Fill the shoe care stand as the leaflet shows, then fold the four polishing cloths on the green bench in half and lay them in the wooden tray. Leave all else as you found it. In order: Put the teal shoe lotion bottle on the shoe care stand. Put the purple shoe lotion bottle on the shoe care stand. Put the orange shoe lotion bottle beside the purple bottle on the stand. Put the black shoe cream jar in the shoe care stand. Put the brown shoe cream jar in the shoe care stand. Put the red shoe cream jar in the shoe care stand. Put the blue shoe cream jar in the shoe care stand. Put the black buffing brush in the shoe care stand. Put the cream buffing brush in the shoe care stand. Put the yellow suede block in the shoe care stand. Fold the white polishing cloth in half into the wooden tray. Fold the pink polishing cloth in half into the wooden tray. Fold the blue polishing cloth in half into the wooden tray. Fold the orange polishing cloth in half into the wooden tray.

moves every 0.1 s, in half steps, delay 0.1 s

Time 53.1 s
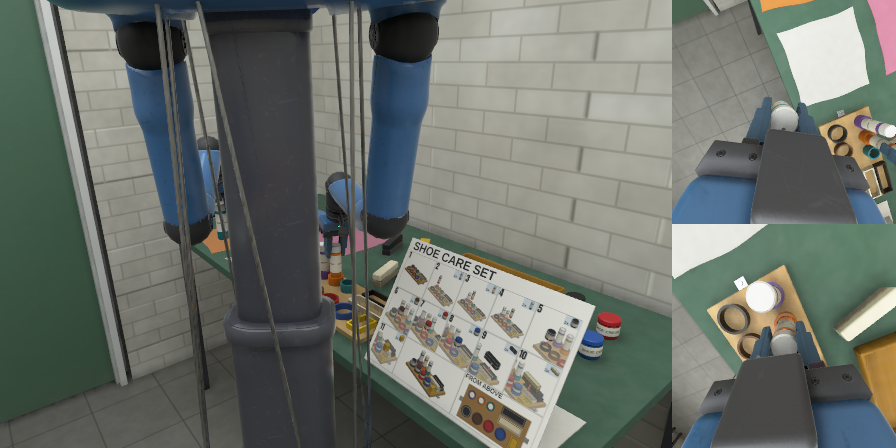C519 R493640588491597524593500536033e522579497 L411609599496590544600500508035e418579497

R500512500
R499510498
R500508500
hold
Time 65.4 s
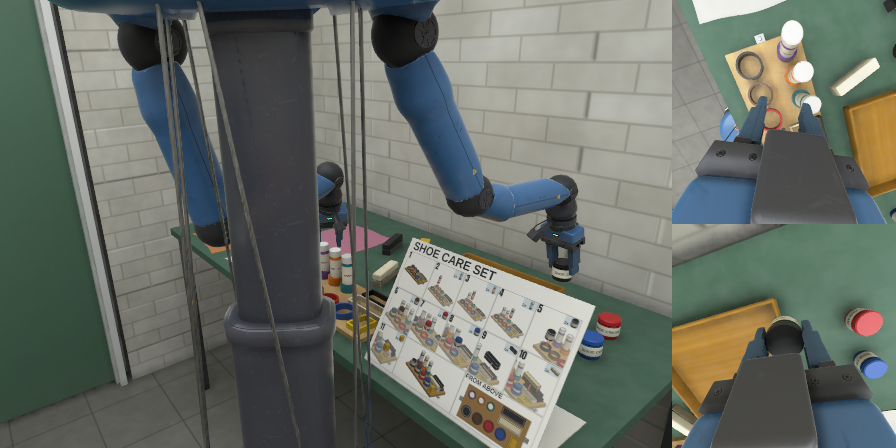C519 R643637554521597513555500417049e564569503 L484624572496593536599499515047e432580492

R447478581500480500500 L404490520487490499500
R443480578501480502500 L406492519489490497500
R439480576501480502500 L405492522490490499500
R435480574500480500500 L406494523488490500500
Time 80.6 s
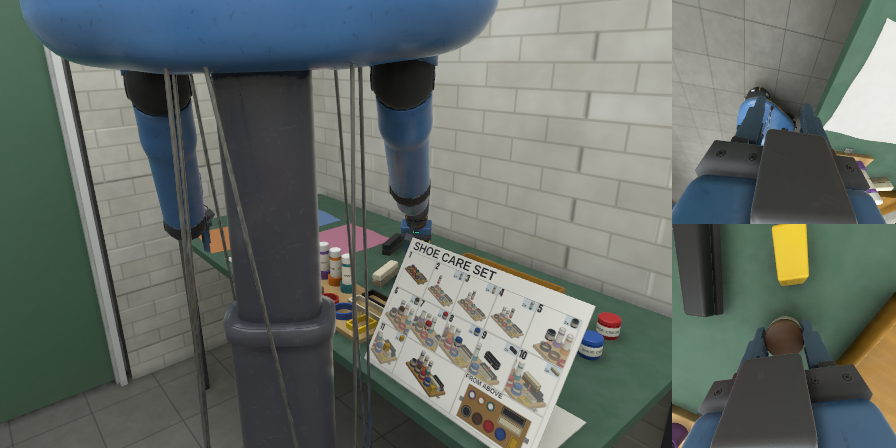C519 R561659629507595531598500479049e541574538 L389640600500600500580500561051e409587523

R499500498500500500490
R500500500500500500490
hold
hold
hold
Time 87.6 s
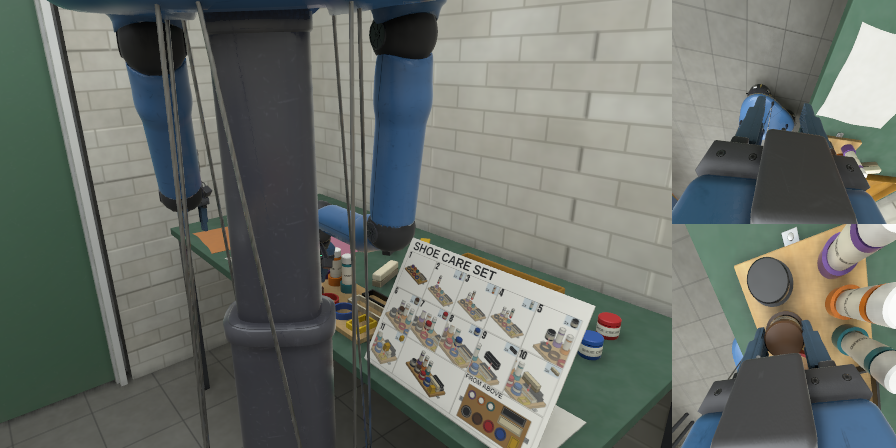C519 R477652570484595527586500551049e524581485 L389623600500600500580500561051e409569523

R500508500
R500508500
R500508500
R499508498
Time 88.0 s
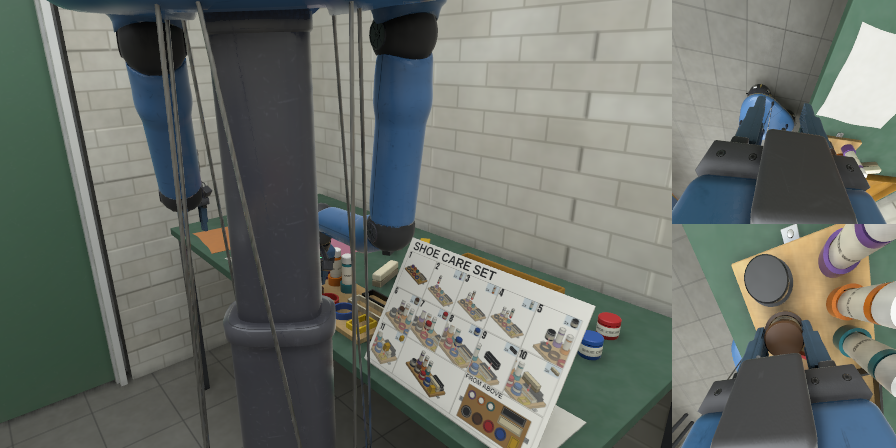C519 R477654570484595527586500551049e523581485 L389623600500600500580500561051e409569523

hold
hold
hold
R500502500500500500515
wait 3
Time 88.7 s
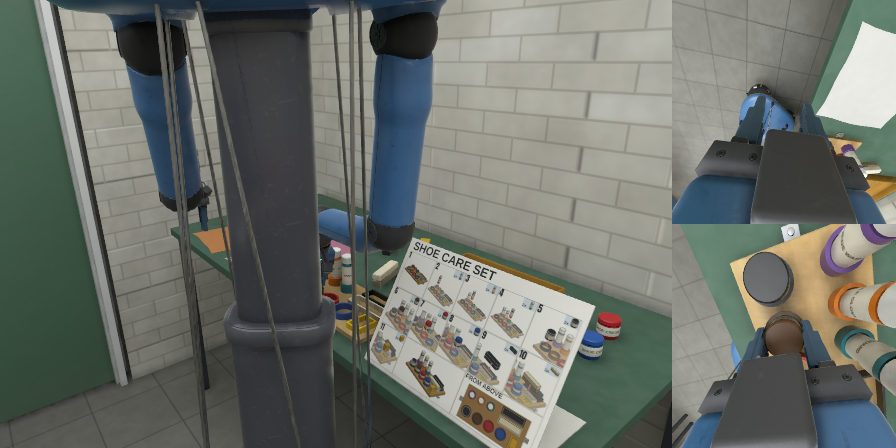C519 R477655570484595527586500551049e523581485 L389623600500600500580500561051e409569523

hold
hold
hold
hold
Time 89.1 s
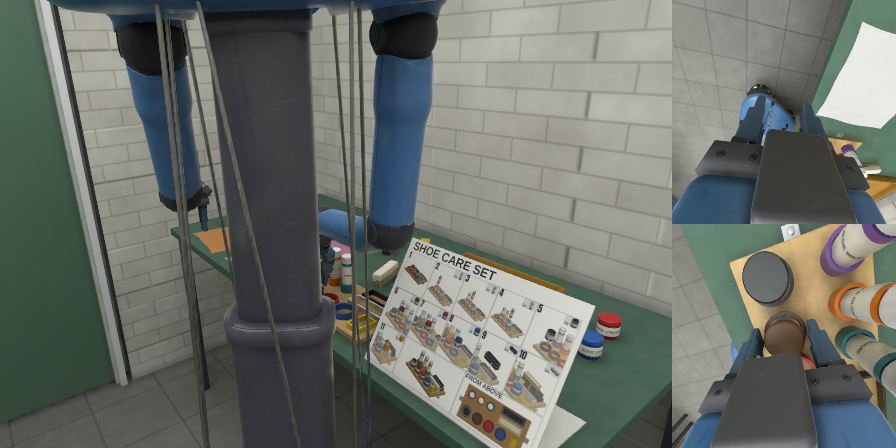C519 R477655570484595527586500551064e523581485 L389623600500600500580500561051e409569523

R502488499
R502476499
R502462499
R502446499
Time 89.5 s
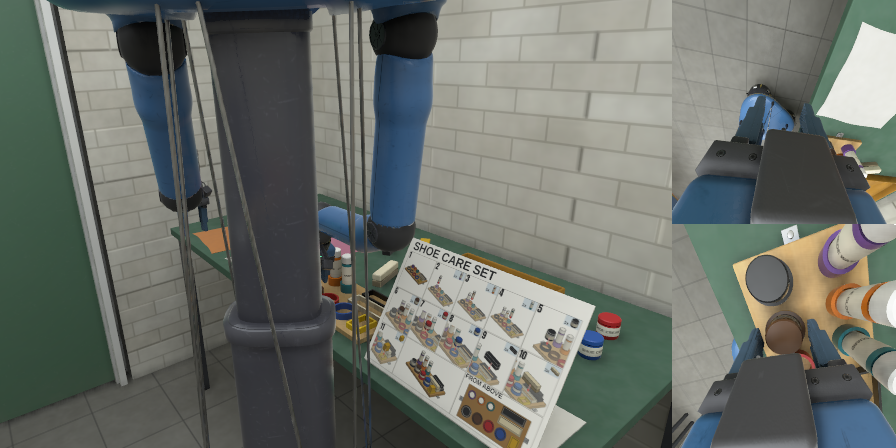C519 R477650570484595527586500551064e524581484 L389623600500600500580500561051e409569523

R501436497
R501432497
R502430499
R505430504
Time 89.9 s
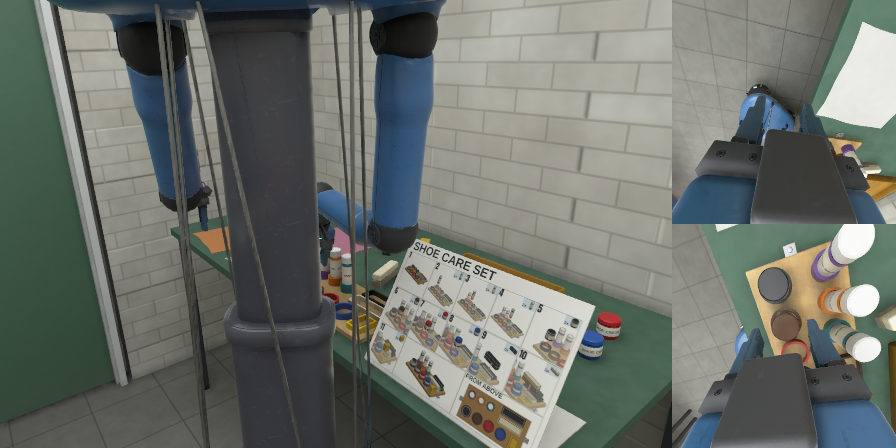C519 R477635569484595527586500551064e525581483 L389623600500600500580500561051e409569523

R517438515498504501500
R528446530497508499500
R544464548496516498500
R559480564496522498503
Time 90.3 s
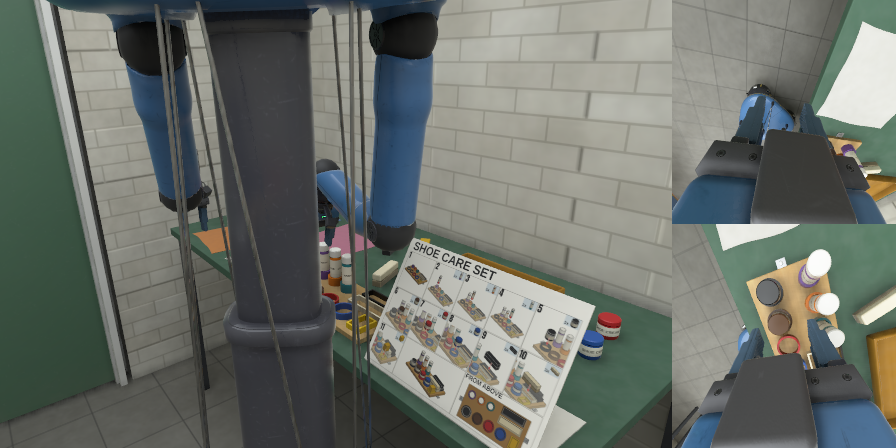C519 R484624575486595527589500545064e523581487 L389623600500600500580500561051e409569523

R566492572496524498500
R568494571496524498505
R570496567496524498500
R574496562497522499500
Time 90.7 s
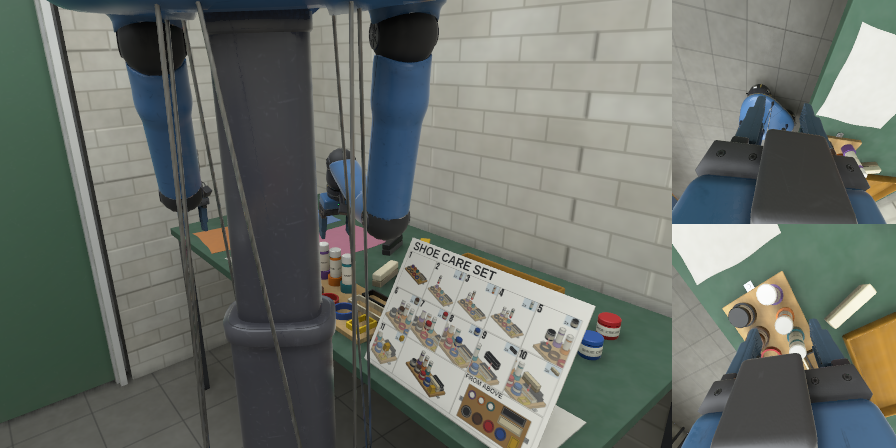C519 R499622591492596525596501528069e522578499 L389623600500600500580500561051e409569523

R580496556497522499500
R584498551496524498500
R587500545496524498500
R590502538497522499500
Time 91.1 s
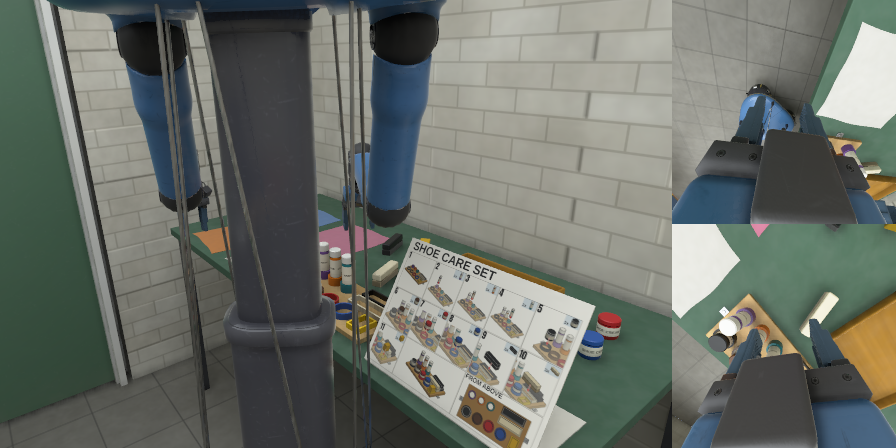C519 R517622602497597523599501510069e525575510 L389623600500600500580500561051e409569523

R592504530497522499500
R595504523497522499500
R597504519497522499500
R597504515497522499500
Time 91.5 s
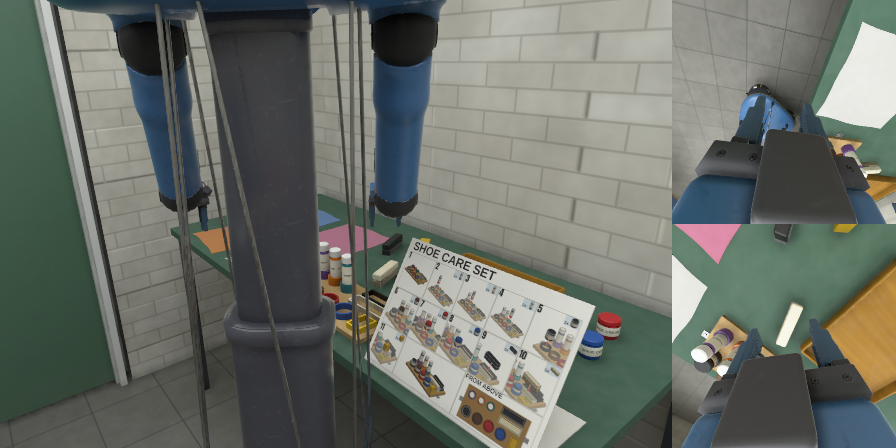C519 R538623608500598521600501494069e531573516 L389623600500600500580500561051e409569523

R596506510497522499500
R596508503497520499500
R598506498497520499500
R597506493497522499500
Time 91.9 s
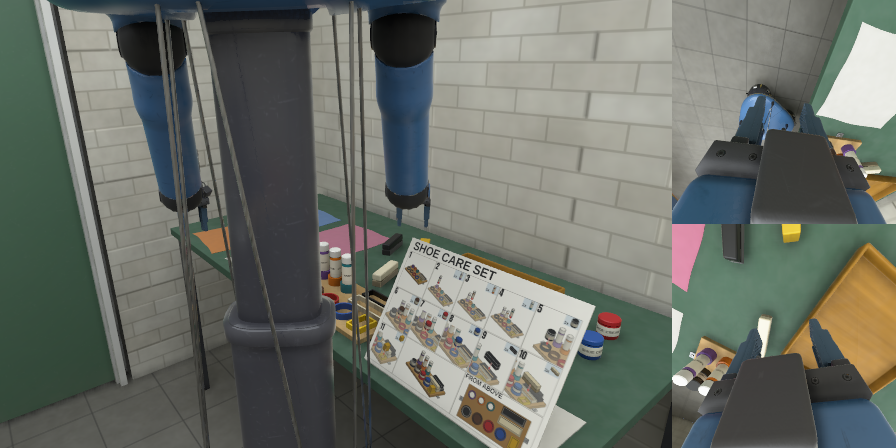C519 R560625609503598519598501478069e538570521 L389623600500600500580500561051e409569523

R596508487497522499500
R594506481497520499500
R593506475499520498500
R592508470499522498500
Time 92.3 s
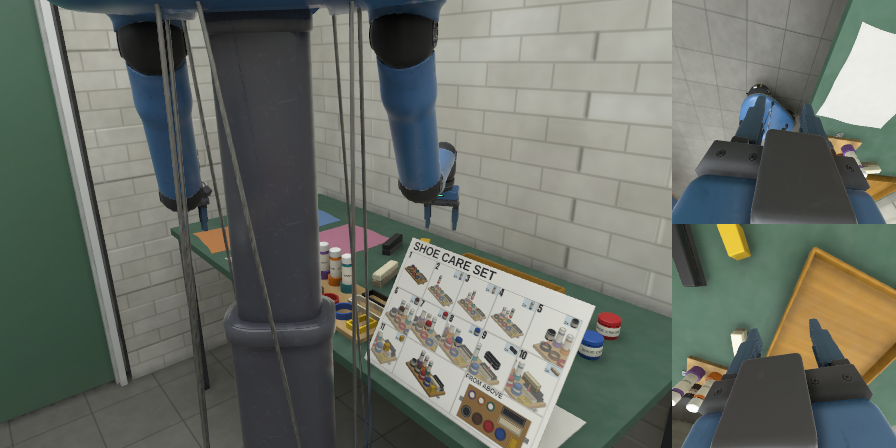C519 R581627605506599516593500462069e546567522 L389623600500600500580500561051e409569523

R591508464500522500500
R588508459502522499500
R586508453502520499500
R583508448500520500500
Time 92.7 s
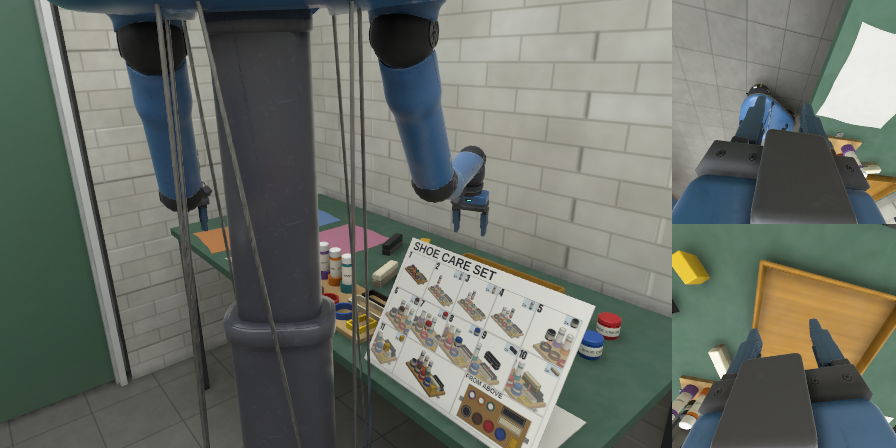C519 R600629596509598515585501448069e553567519 L389623600500600500580500561051e409569523

R581508445499520498500
R577508442499520498500
R575508439500520500500
R573508435500520500500
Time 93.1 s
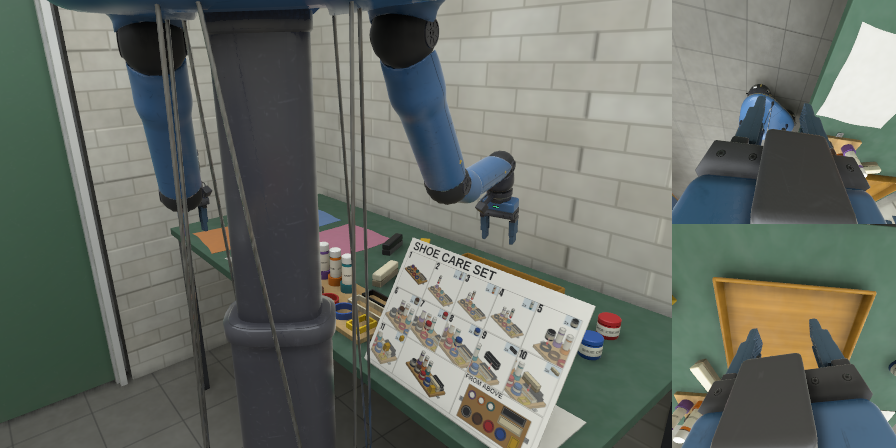C519 R618631584511598514576501435069e560567515 L389623600500600500580500561051e409569523

R570508430499522498500
R565508426499522498500
R561508424500520500500
R557508422500520500500
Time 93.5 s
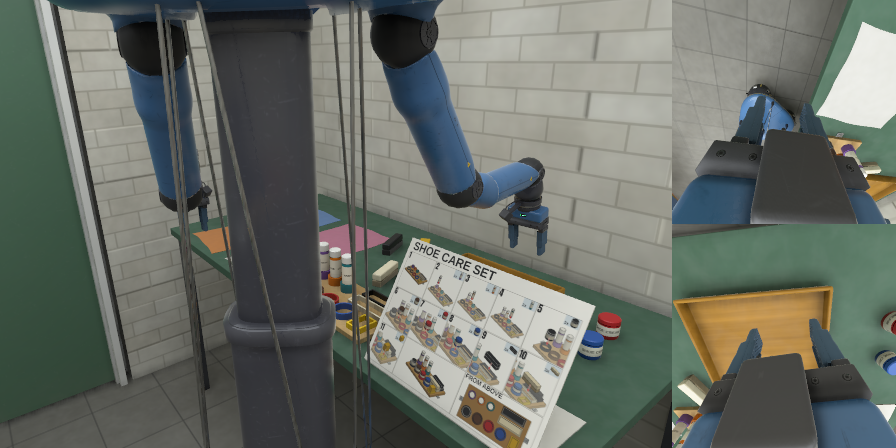C519 R632633568513598512565500424069e564567509 L389623600500600500580500561051e409569523

R553508419500522500500
R548506415499522498500
R544506411499520498500
R538508410500520500500
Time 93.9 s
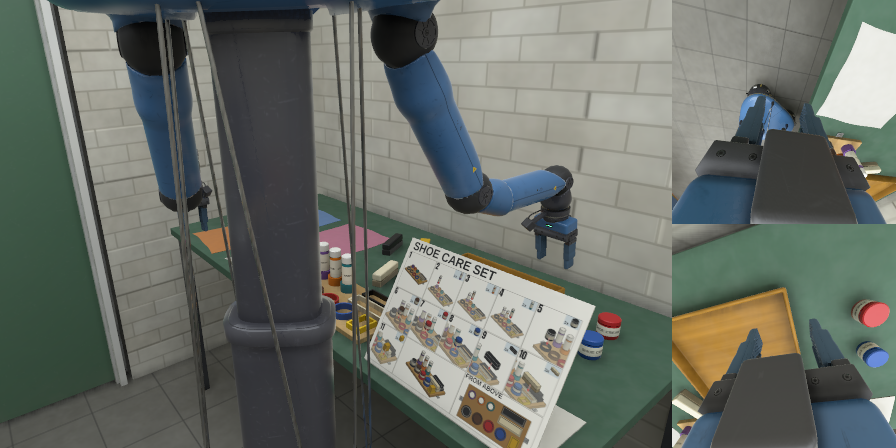C519 R642634551515598509553500415069e566568503 L389623600500600500580500561051e409569523

R535508409500520500500
R534506410500520500500
R533508409500520500500
R533508409499520498500
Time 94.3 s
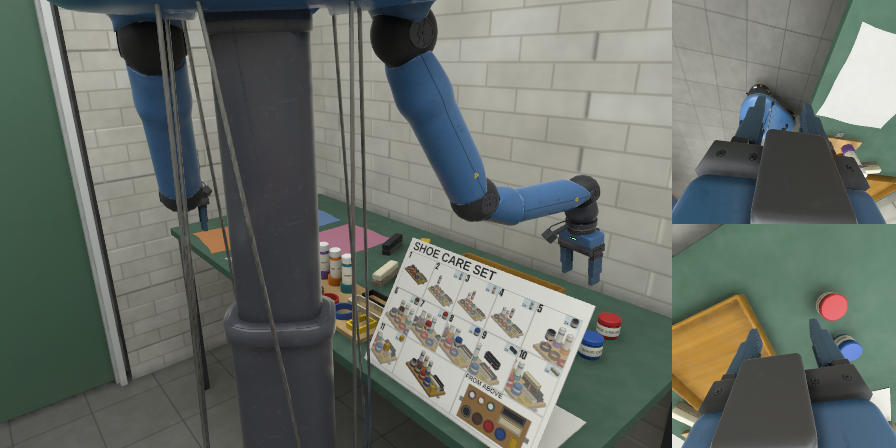C519 R651636529516598508538501408069e568570494 L389623600500600500580500561051e409569523

R529508418497520499500
R525510435498518501500
R519518455500510500500
R514526470499504498500
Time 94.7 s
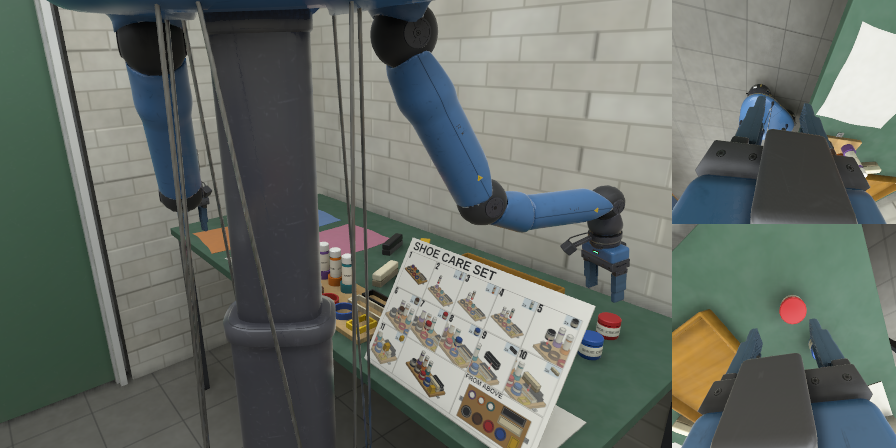C519 R656638515516599505527501404069e570570490 L389623600500600500580500561051e409569523

R509526485
R505520497
R501510502500500500500
hold
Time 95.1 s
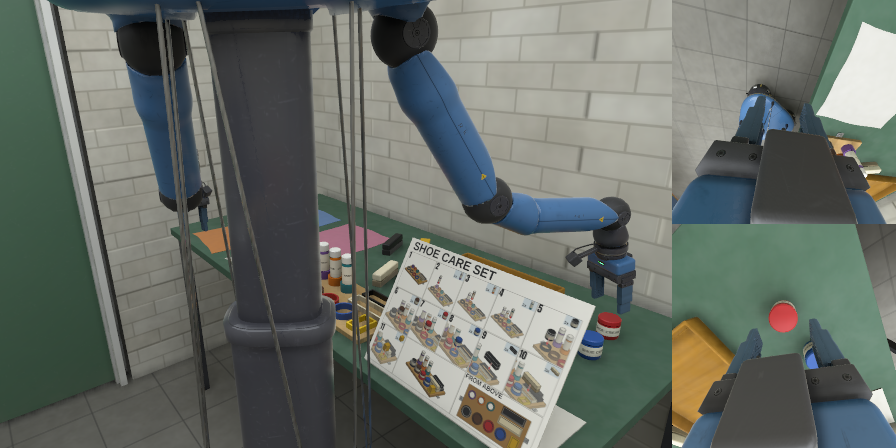C519 R657644512517599504526500403069e572569489 L389623600500600500580500561051e409569523

R500500500
R500500500
hold
R503508501
R504518502
R504526502
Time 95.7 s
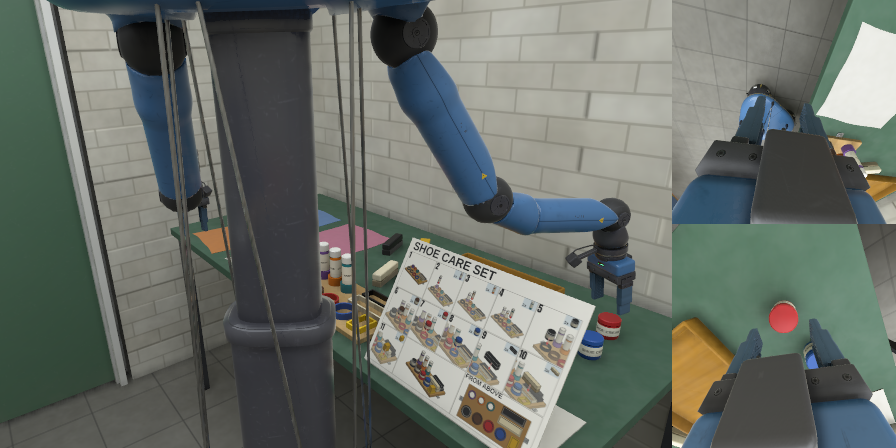C519 R658645512517598504526500403069e573568490 L389623600500600500580500561051e409569523

R506530501
R506530501
R506530501
R504530502
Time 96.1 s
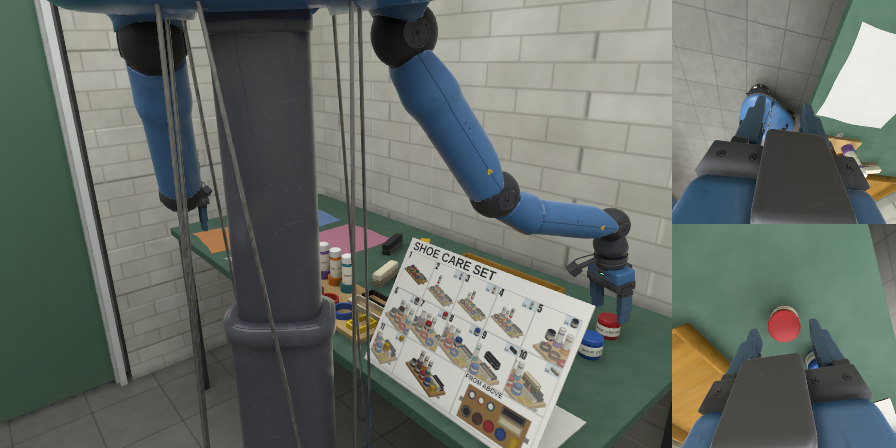C519 R659652513517599504526500403069e578565491 L389623600500600500580500561051e409569523

R504530502
R506524501
R503516501
R502508499
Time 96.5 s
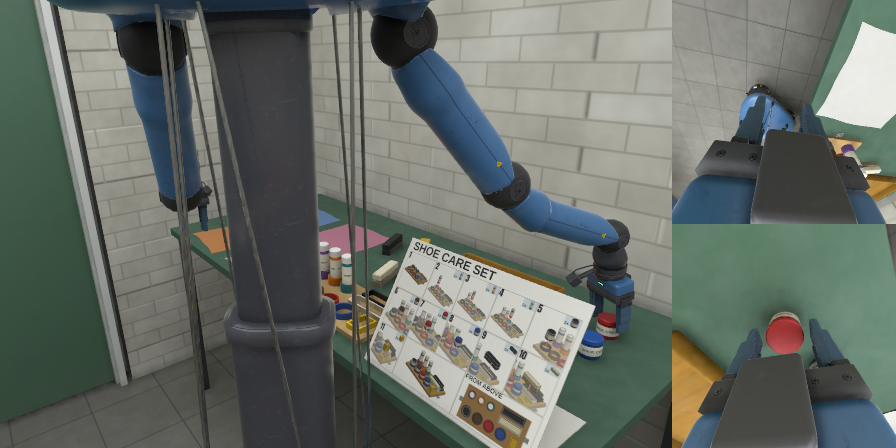C519 R660658513517598504526500403069e583561492 L389623600500600500580500561051e409569523

hold
hold
hold
R498500501500500500460
R500500500500500500460
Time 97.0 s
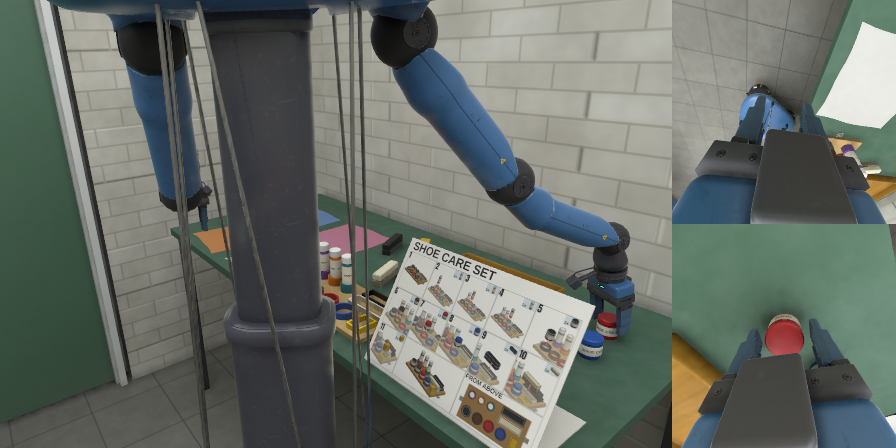C519 R660659513517598504526500403069e583561492 L389623600500600500580500561051e409569523

R500500500500500500460
R500498500500500500460
R500498500500500500460
R500500500500500500490
